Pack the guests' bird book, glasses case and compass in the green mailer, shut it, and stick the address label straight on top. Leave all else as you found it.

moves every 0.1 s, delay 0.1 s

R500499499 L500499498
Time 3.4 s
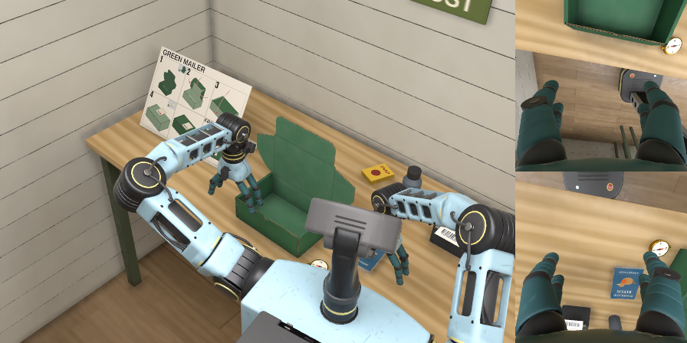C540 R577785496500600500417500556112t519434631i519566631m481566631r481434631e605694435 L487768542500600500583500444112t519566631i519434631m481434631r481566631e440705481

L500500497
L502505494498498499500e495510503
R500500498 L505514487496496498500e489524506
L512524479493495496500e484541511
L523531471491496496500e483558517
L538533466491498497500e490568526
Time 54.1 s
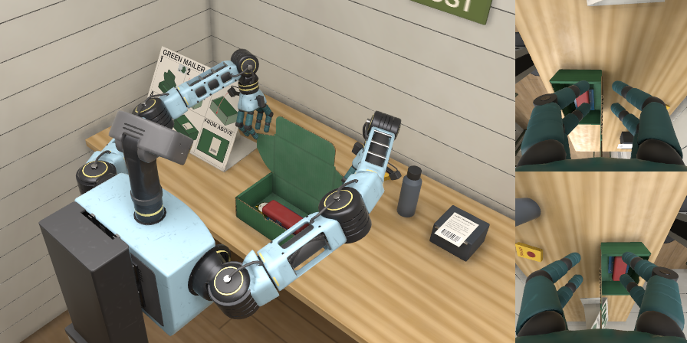C540 R569767551485598515431500428052t519467631i519535631m481535631r481465631e546718472 L503769614515598486569500573027t518521631i519478631m481478631r481521631e430736585

R490505507t500505500i500495500m500495500r500505500 L513509485t500496500i500504500m500504500r500495500
R490505507t500505500i500495500m500495500r500505500 Lt500496500i500504500m500504500r500495500
R491505506t500504500i500495500m500495500r500505500 Lt500496500i500504500m500504500r500495500
R490505506t500504500i500495500m500495500r500505500 Lt500496500i500504500m500504500r500495500
R490506506t500504500i500495500m500495500r500505500 Lt500496500i500504500m500504500r500495500
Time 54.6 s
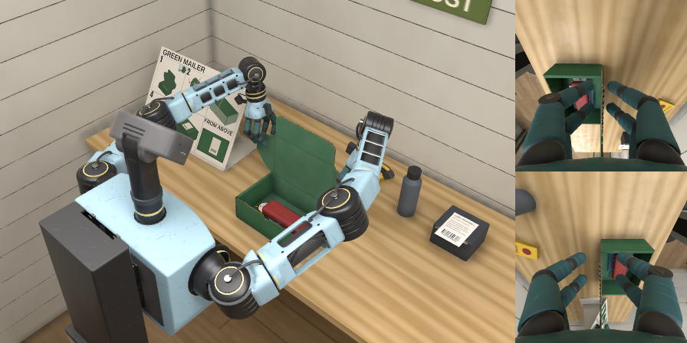C540 R566769554485598515431500427039t519473631i519528631m481528631r481472631e545719474 L507772610515598486569500573016t518515631i519483631m481483631r481514631e432738585

R490506506500500500500t500504500i500495500m500495500r500505500 Lt500496500i500504500m500504500r500495500
R491506506t500504500i500495500m500495500r500505500 Lt500496500i500504500m500504500r500495500
R492505506t500504500i500495500m500495500r500505500 Lt500496500i500504500m500504500r500495500
R494503504t500504500i500495500m500495500r500505500 Lt500496500i500504500m500504500r500495500
Rt500504500i500495500m500495500r500505500 Lt500495500i500499500m500499500r500495500
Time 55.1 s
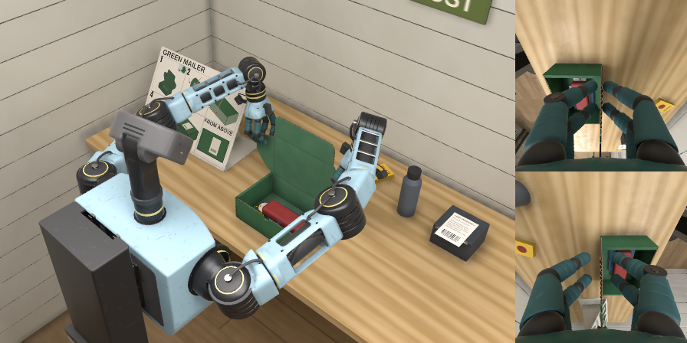C540 R563772557485598515431500427026t519479631i519521631m481521631r481479631e544720477 L507772611515598486569500573004t518509631i519489631m481489631r481508631e432738585

R497500500500500500500t500504500i500495500m500495500r500505500 Lt500495500r500499500
Rt500504500i500495500m500495500r500505500 Lt500498498i500504498m500505498r500495497
Rt500504500i500495500m500495500r500505500 Lt500493496i500515494m500515494r500486493
Rt500504500i500495500m500495500r500505500 Lt500489493i500523489m500523489r500479487
Rt500504500i500495500m500495500r500505500 Lt500488493r500479487
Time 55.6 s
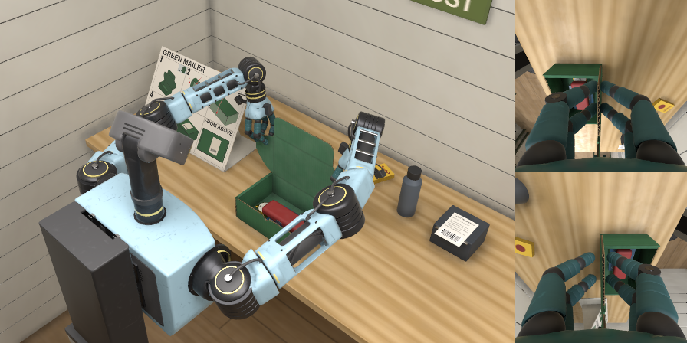C540 R562772557485598514431500427013t519485631i519514631m481514631r481486631e544720477 L507772611515598486569500573000t518505630i519491630m481491630r481505630e432738585

Rt500504500i500495500m500495500r500505500 Li500519490
Rt500504500i500495500m500495500r500505500
Rt500504500i500495500m500495500r500505500
Rt500504500i500495500m500495500r500505500
R499500497500502500500t500504501i500495500m500499500r500505500 L499499498500498500500
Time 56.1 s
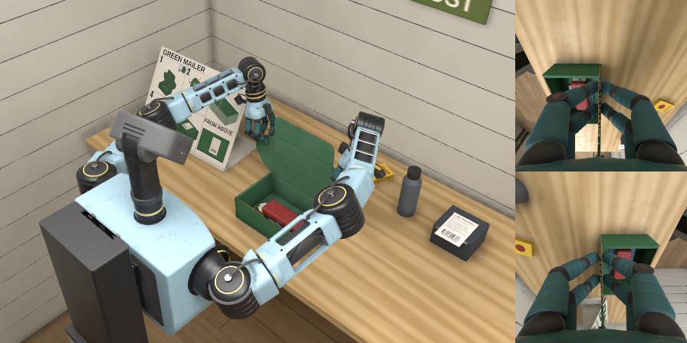C540 R562772557485598515431500427001t519491631i519508631m481509632r481492631e544720477 L507772611515598486569500573000t518505629i519491630m481491630r481505630e432738585

R496500495500511500500t500500499i500498499m500497499r500502499e502493493 L497499495500489500500
R493500492500522500500t500505497i500489495m500488495r500511495 L494499491500478499500
R489500491500530500500t500511494i500481489m500479489r500519489 L492499488500470499500
R487499490501534500500t500515492i500477486m500475485r500524485 L492499486500466499500
R486499491501535500500i500479487r500523486 L493499485500465499500
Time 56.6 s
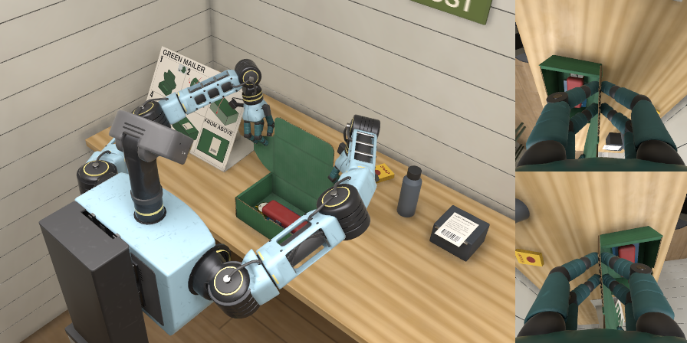C540 R560772555490598518414501449000t519492630i519505630m481507631r481494631e546715471 L505772608519598491546499589000t518506629i519492629m481491630r481504630e425740587

R486499493501536500500i500480488m500477486r500522487 L495499484500464500500
R485500495501536500500 L496500484500464500500
R485500496501536500500 L497499484500464500500
R484499497501536500500 L499500484500464499500
R484499498501536500500 L500499484500464499500
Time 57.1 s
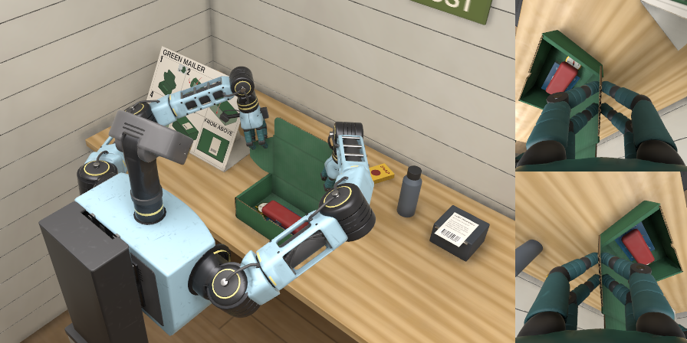C540 R555772554501598522400502497000t519492630i519505630m481507631r481494631e545709465 L503772603522598502498498600000t518506629i519492629m481491630r481505630e419742589

R484499500501536501500 L502500484499464499500
R484500502501535501500 L503500484499465499500
R482500505501535500500 L506500483499465499500
R480500506502534499500e486492515 L508500481501466498500
R479503502505525496500e489490506 L504503479504475495500
